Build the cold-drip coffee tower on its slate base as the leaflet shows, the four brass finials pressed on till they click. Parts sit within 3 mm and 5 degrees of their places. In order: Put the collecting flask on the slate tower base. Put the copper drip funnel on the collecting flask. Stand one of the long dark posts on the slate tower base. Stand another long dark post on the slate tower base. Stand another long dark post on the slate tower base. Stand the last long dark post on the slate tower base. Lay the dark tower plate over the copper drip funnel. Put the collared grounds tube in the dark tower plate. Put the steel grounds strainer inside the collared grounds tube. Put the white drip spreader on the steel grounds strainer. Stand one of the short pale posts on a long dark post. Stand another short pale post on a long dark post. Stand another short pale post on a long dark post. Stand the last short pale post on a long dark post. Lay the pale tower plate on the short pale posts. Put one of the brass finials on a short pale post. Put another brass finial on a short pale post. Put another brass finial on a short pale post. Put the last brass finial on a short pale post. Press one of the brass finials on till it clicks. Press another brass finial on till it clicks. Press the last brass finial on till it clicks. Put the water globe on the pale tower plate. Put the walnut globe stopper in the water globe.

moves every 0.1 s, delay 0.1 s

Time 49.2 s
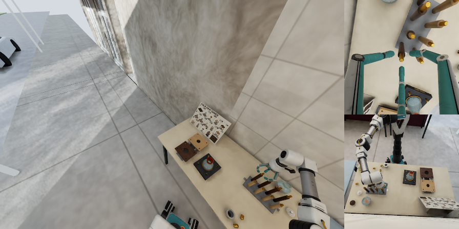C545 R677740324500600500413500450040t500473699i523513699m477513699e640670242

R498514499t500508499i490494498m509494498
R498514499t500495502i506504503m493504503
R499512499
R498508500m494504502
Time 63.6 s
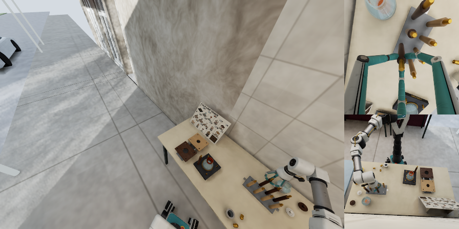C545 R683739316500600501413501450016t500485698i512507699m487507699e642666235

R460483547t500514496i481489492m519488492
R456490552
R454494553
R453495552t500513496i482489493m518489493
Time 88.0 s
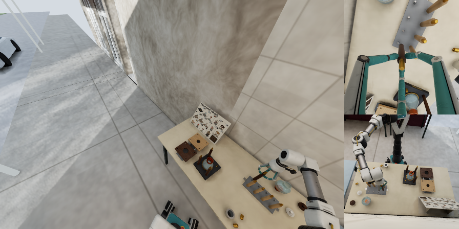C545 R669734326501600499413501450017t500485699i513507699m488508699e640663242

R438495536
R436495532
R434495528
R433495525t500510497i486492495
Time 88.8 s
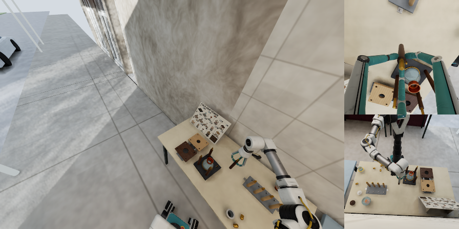C545 R625732346501600500413501451017t500485699i513507699m488507699e633665259

R442503516
R460512511
R478515505
R491511501
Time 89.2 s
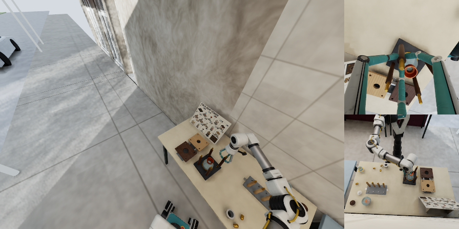C545 R608734351501600500413501450017t500485699i513507699m488507699e629667265

hold
hold
hold
hold
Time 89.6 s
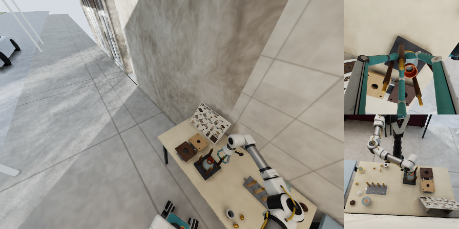C545 R606736351501600500413500450017t500485699i513507699m488507699e629668265

R499499500
R499500500500500501500
R499502500
R498504500
R498505500
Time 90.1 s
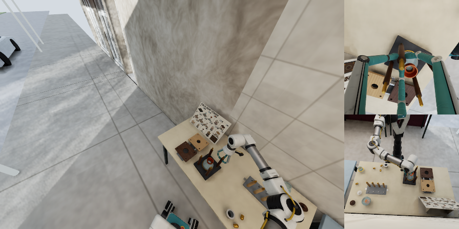C545 R606737351500600500413500450017t500485699i513507699m488507699e629668265

R498505499
R499505499
R499505499
R499507499
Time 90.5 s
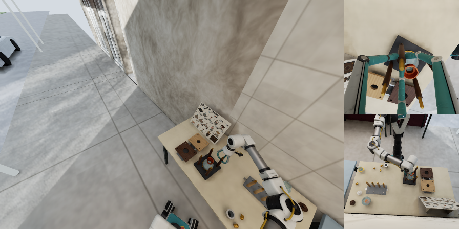C545 R606739352500600500413500450017t500485699i513507699m488507699e629669266

R499509499
R499498500t500511496m515490494
hold
hold
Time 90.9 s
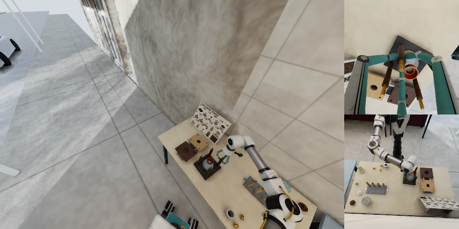C545 R606739351500600500413500450017t500485698i513507699m488508699e629669265

Rm514489494
hold
hold
R499493499t500514496i482491493m518487493
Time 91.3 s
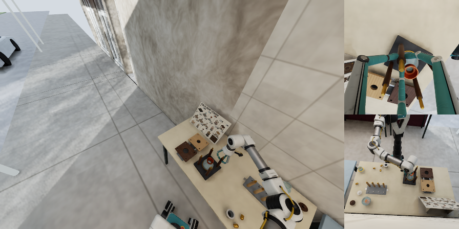C545 R606739351500600500413500450017t500485698i513507699m488508699e629669265

R499489499t500514495m518487492
Ri482490493
R498494499i484490493m518487492
hold
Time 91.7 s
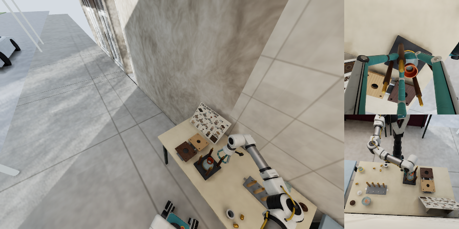C545 R606737351500600500413500450016t500485698i512507699m488508699e629668265

hold
R499498499
R500499498500500502500
R500501498
R500503498500500502500
R499505499
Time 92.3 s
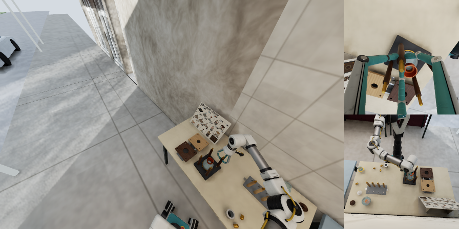C545 R607737351498600500413498450016t500485698i512507699m488508699e629669265

R499505499
R499505499
R499505499
R498505500
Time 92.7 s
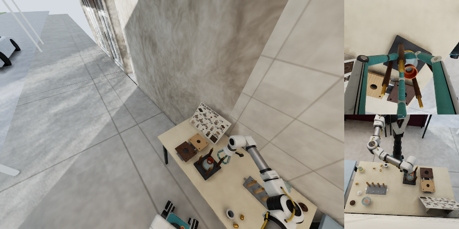C545 R607740351497600500413497450016t500485698i512507699m488508699e629670264

R498505500
R498505500t500514496i483491493m518486492
R499506499
R499506499
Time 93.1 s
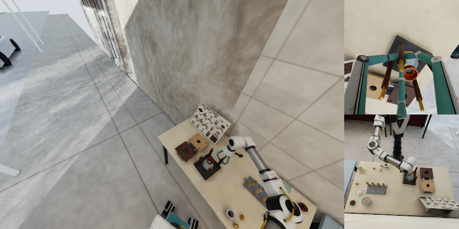C545 R607742351497600499413497450016t500485698i512507699m487507699e629671264

R499506499
R498505500t500513496i485491494m517487493
R498505499
R498505499
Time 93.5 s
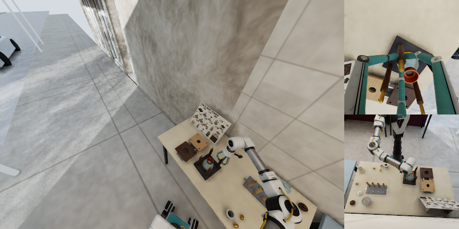C545 R607745351497600500413497450017t500485699i512507699m487507699e629672264

R499504499t500512496i486492494m516487493
R499502500m515488493
hold
Ri486491494m516487492
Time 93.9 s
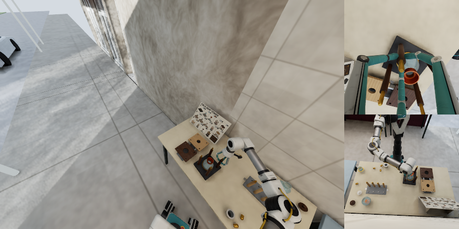C545 R607746351497600500413498450016t500485699i512507698m487507699e629673265

Rt500514496i485491494m518487492
Ri484490493
R499502499t500511497i488493496m513490495
Rt500503499i497498499m504497499
R499503499t500499500i501500500m499500500
Rt500498500i501501500m499500500
Rt500498500i502501500m499501500
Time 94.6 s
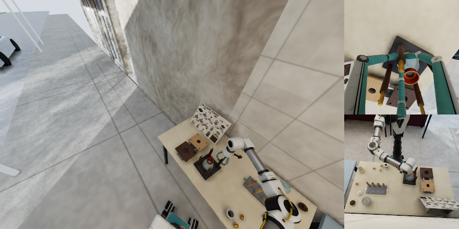C545 R607747351497600500413498450020t500483699i513507699m486508699e629673264

R498497500t500498500i502501500m498501500
R498493499t500494500i506504500m494504500
R498484499t500488500i511507500m489507500
R498474500t500484501i515509501m486509500
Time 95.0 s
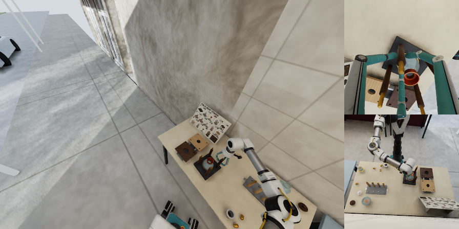C545 R607746351497600500413497450030t500478699i518510699m481510699e629673264

R498463500t500482501i516509501m485509500
R498456500500499500500t500482500i516509500m485509500
R496450500500496500500t500486500i513508500m487508500
R489450502500491500500
